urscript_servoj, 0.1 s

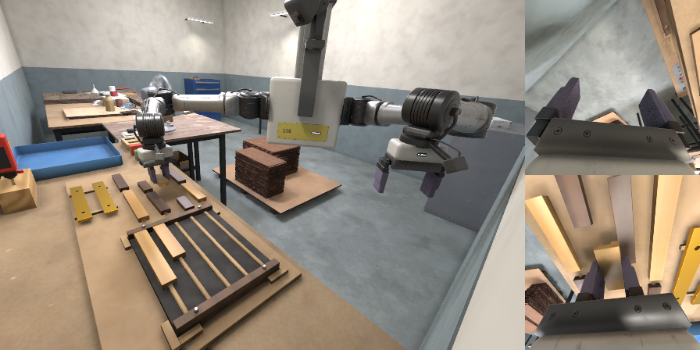R joints 82 86 -87 113 89 -82 -20, 410 -476 89, 5 6 -100, 73 -68 0, 29. L joints 97 37 -87 89 96 -98 52, 578 203 210, 0 0 -100, 0 -100 0, 94. Torso joints 254. Base. Camera 1082 -73 436, -91 -8 -41, -11 99 5
servoj([1.4356, 1.4952, -1.5168, 1.9669, 1.5588, -1.4347, -0.3493]) # right
rq_move(176) # right
servoj([1.7006, 0.6525, -1.5144, 1.5463, 1.6710, -1.7083, 0.9038]) # left
rq_move(0) # left
set_torso([0.254])
set_base([0.000, 0.000, 0.0000])

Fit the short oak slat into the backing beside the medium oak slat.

servoj([1.4507, 1.3575, -1.5183, 1.9045, 1.5480, -1.4300, -0.2722]) # right
rq_move(255) # right
servoj([1.7013, 0.6527, -1.5138, 1.5459, 1.6720, -1.7090, 0.9035]) # left
set_base([0.000, 0.000, -0.0001])
